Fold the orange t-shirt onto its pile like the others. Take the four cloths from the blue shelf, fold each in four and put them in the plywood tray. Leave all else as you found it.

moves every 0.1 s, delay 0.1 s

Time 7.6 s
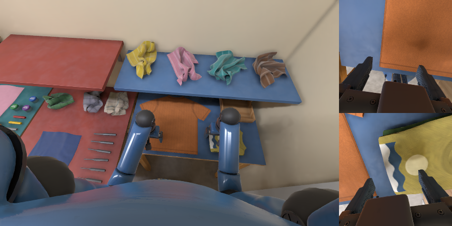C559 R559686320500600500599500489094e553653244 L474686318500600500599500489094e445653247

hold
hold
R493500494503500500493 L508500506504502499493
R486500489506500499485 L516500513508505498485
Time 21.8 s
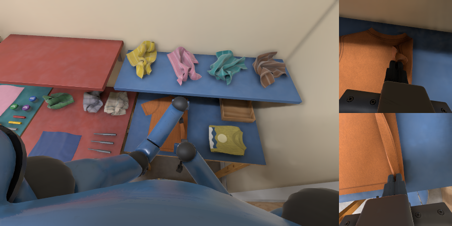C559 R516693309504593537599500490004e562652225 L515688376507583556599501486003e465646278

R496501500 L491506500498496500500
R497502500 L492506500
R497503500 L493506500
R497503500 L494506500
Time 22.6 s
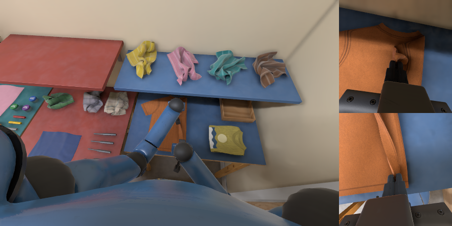C559 R513695309504593537600500490004e562652226 L509694376505584555599500490003e463647277

R499502500
hold
L500500500
hold
R500500500500500500509 L500500500500500500510
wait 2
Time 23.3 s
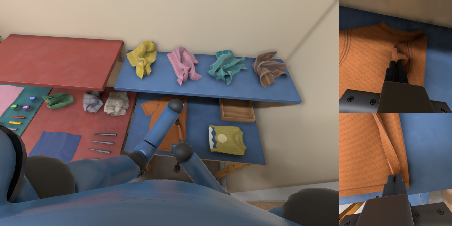C559 R513696309504593537600500490004e561652227 L509695376506584555599500489003e463647277

hold
hold
hold
hold
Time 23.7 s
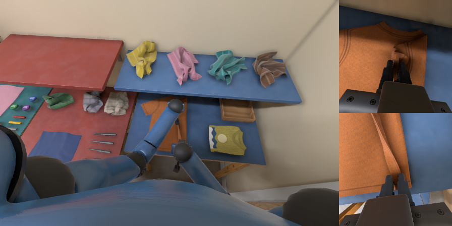C559 R513696309504593537600500490013e561652227 L509695376506584555599500490013e463647277

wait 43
R500499500500500500513 L500500500500500500514
hold
hold
hold
hold
hold
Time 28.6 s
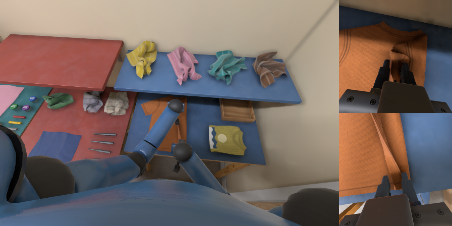C559 R513696309504593537600500490026e561652227 L509695376506584555599500490027e463647277

R500500500500500500514 L500499500500500500513
hold
hold
L500500500
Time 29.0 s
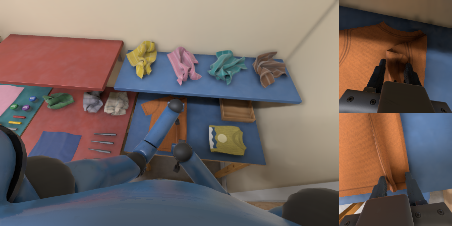C559 R513696310504593537600500490040e561652227 L509695376506584555599500490040e463647277

hold
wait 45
R500499499 L500499500501500500500
R499495499 L499495500502500500500
R498490499 L498490499503500500500
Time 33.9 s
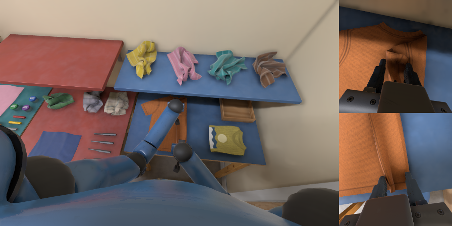C559 R513695309504593537600500490040e561652227 L509694377505583556599500490040e463647276

R498487498 L497487498504500499500
R498487498 L495487497504500499500
R500489499501499500500 L491489493501500500500
R503492500502497500500 L486492488498500500500
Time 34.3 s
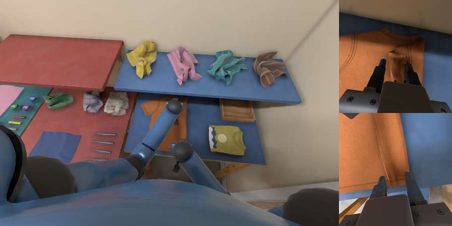C559 R512690309503593538600500491040e561652227 L506689375506580559599500490040e460649272

R505494499502496500500 L478494482497500500500
R507495499502496500500 L472495474497500501497
R508496499502497500500 L467495468497500501500
R509496499502497499500 L465495465497500500500
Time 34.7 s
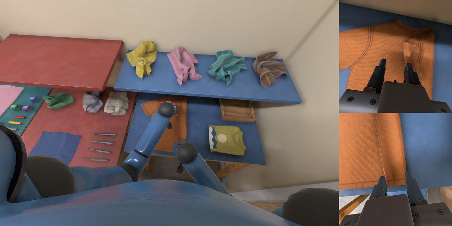C559 R515688308501591540600501496040e563652224 L494686364506583555599500489040e453652262

R508496499502497499500 L466496463497500500500
R507496500502497500500 L468497463497500501500
R506497500502496500500 L473498465497500501500
R504497500502496500500 L479499467496500500500
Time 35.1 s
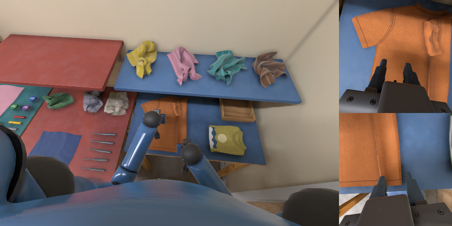C559 R519686308499590543600500502040e565651220 L480685348506585552599500489037e445653247

R502496500502497500500 L485500469495499501500
R501496501502497500500 L490500472495500501500
R500497502502497500500 L492501474495500501500
R500497503502497500500 L493501474495500501500
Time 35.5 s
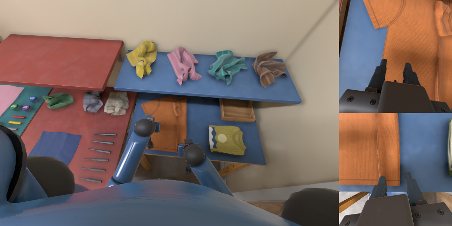C559 R519685309497589546600500507040e566650218 L475685335505589545599500489037e440652237

R501496504501497500500 L493500475494500500500
R501496505501497500500 L493500475494500500500
R500496506502497500500 L494501475494500501500
R500496506502497501500 L496501476495500501497
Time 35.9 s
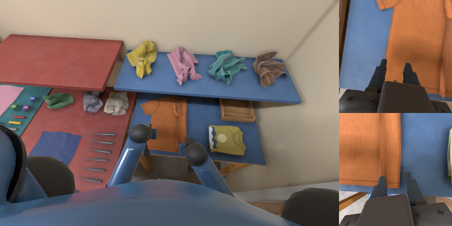C559 R519683311495588548599500512040e565650218 L472685323504593537599500489037e438651231

R501497506502497501500 L496500477495500501500
R501497506502497500500 L496500479495500501500
L498501487496500500500
hold
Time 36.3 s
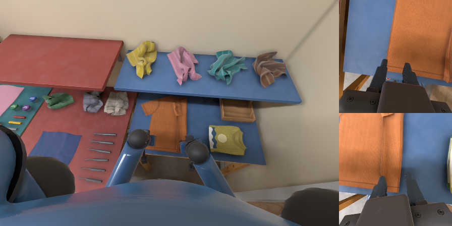C559 R520682313492587550599500515040e565650218 L470685315503595531599500489034e435650227

L500500500
hold
R500500500
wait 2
R500502500 L500502500
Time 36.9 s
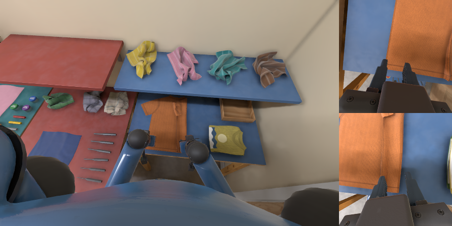C559 R520682313492587550599500515040e565650218 L470685315503595531599500489034e435650227

R500509500e500509500 L500509500e499509500
R500517500e500518500 L500517500e499518500
R500520500e500521500 L500520500e500521500
R500518500e500520500 L500518500e500520500
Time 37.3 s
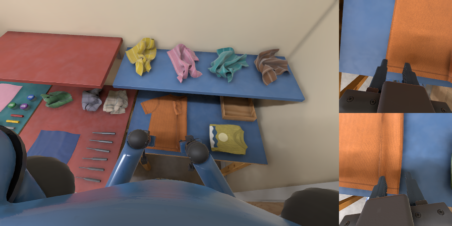C559 R520682313492587550599500515040e565650218 L470686315503595531599500489034e435650227

R500513500e500515500 L500513500e500515500
Re500507500 Le500507500
hold
hold
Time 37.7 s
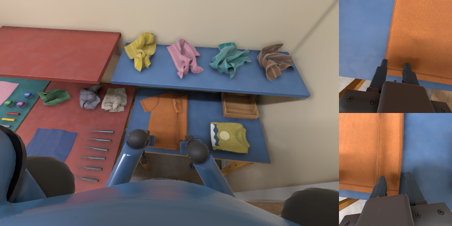C559 R520682313492587550599500515040e564650218 L470685315503595531599500489034e435650227

hold
R498495506501498500500 L500501499
R496490513501496500500 L499501499
R494489516501496500500 L499501499
R492490517502496500500 L499501498500499500497
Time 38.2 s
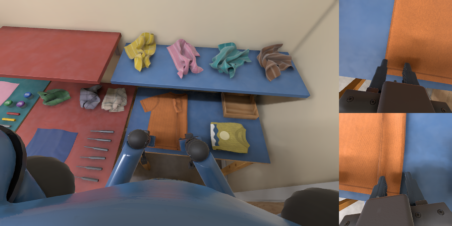C559 R518679317490586550598500519040e561651222 L470685315503595531599500489034e435650227

R490492518502496500500
R489493519502496501500 L499500499
R488495520502496501500 L499500499
R487497520501496500500 L500500499
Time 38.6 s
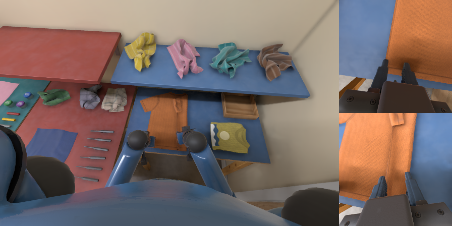C559 R514676325487584552597500525040e557653229 L470686314503595531600500490031e435649226

R484498522501496500500
R482500524501496500500
R478501526500497500500
R474502527500497500500
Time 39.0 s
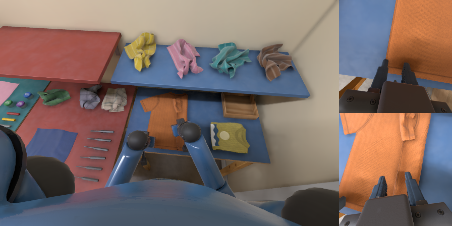C559 R508675334484584552595499530040e553653237 L470686314503595531600500490031e435649226

R472503528500496500500
R471503529500496500500
R470502530500496501500
R470503529500496501500
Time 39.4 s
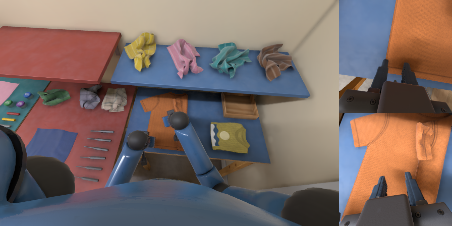C559 R494677348481584551593499536040e543651255 L470686314503595531600500490031e435649226

R472503527500497500500
R474503525500497500500
R475504523498498499500
R477504522496499498500 L500500499
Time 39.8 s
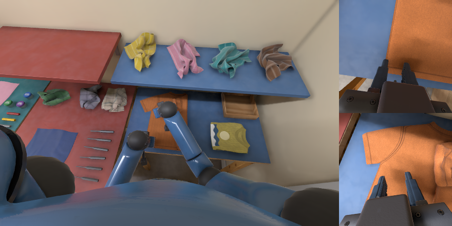C559 R483678359478584550592500540040e536648264 L470686314503595531600500490031e435649226

R479504521496500498500
R480505520495500498500
R480506519495500498500
R480506519495500498500
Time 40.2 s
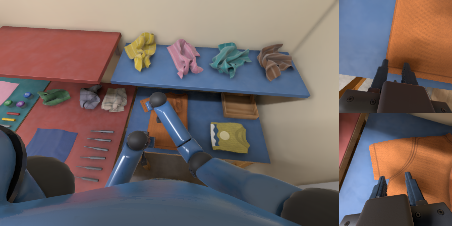C559 R472681370481589543591500541040e525637280 L470686313503595531600500490031e434649226

R481506519495500498500
R481506518496500498500
R482507516496500498500
R484507514495500498500
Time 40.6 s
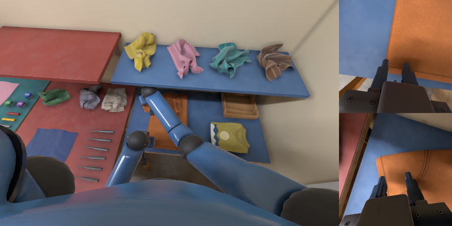C559 R463684378484592536591499541040e516624292 L470686313503595531600500490031e434649226

R491504508
R498501502
hold
hold
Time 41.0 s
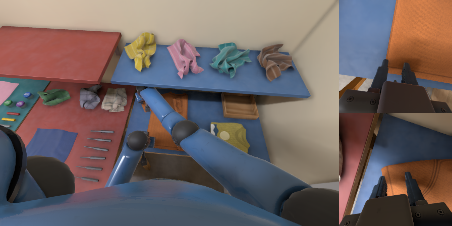C559 R460686381486593533591500541040e513618297 L470686313503595531600500490031e435649225

hold
hold
R501502500 L500501500
R501504501 L501502499
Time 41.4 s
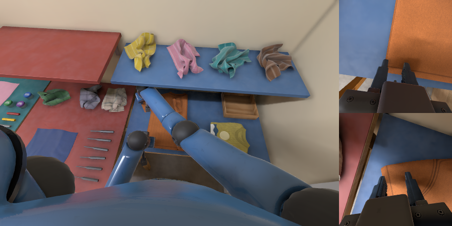C559 R460686381486593533591500541040e513618297 L470686313503595531600500490031e434649226

R502504501 L502503498
R502503500 L502504498
R501504500 L501503499
R500504500 L500503500
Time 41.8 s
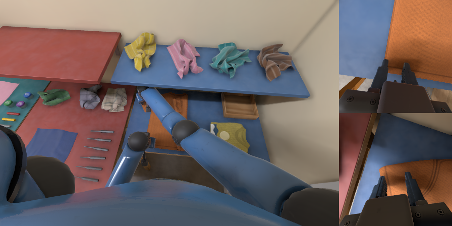C559 R461687382486593533591500541040e513618297 L471687313503595531599500490031e434649225

R500504500 L500503500
R500504500 L500503500
R500504500500500500497 L500503500
R500505499500500500490 L500504500
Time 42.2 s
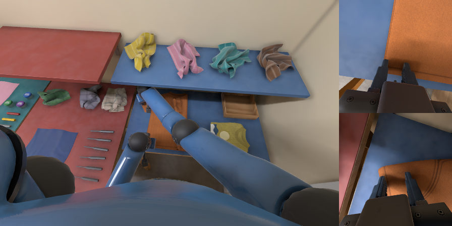C559 R460689382486593533591500541040e512616298 L471689313503595531600500490031e434649225

R500505500500500500490 L499504500
R501505500499500500493 L499504500500500500495
R502505500 L500504500
R503505500500500499497 L501504500499500500490
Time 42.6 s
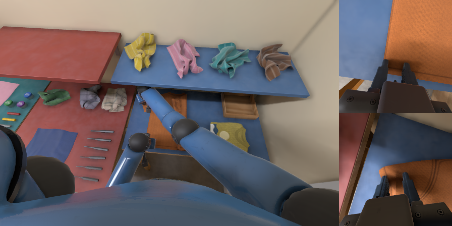C559 R460689382485593533591500541030e512616299 L471689313503595532600500490031e433649225

R504505501 L502504500
R504505501499500500490 L502503500500500500496
R504505501499500500500 L503503500
R504505501500500499496 L502504500499500500495
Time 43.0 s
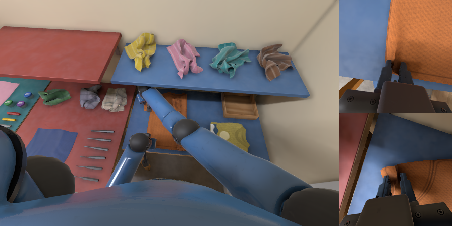C559 R461689383485593533591500541021e513617299 L471689313503595532600500490018e433649226

R505505501 L502504500
R504505501499500500494 L502504500499500500496
R504506501 L503503500
R504506500500500499496 L503503500500501500497
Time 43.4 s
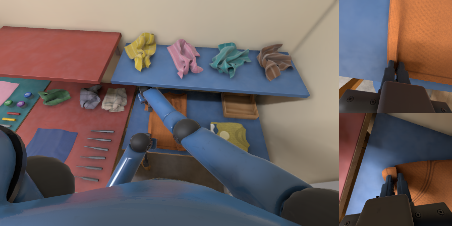C559 R463689384485593533591500541011e514617299 L472689313503595531600500490009e433649226

R505505501500500499500 L503504500
R504506501 L502504500499500500500
R505505501 L503504500
R505505501
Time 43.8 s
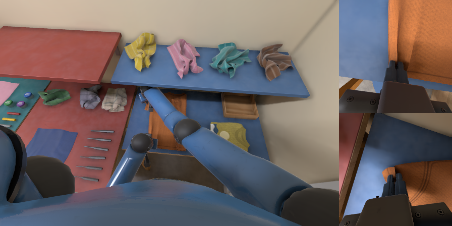C559 R464689384485593533591500541006e514617299 L473689313503595531599500490005e433649227

R504506500 L502503501
R503506500
hold
L501504500
hold
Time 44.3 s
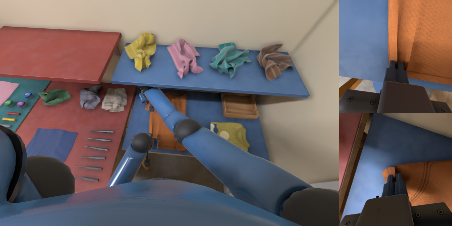C559 R464689384485593533591500541006e515618299 L474689313503595531599500490005e433650227

hold
R503500499503502501500 L501501501
R504493499506503502500 L501499501
R504487499507503502495 L502497500
R505484498508503503500 L502495500
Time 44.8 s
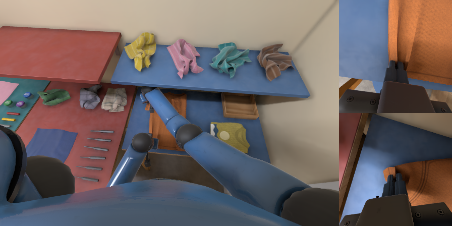C559 R465688383484591537592500539005e517623294 L474689313503595531599500490005e433650227

R505486497508503503500 L502495500
R505488498508504503500 L502495499
R506490499508504503500 L502496500
R507492498507504503500 L502496500
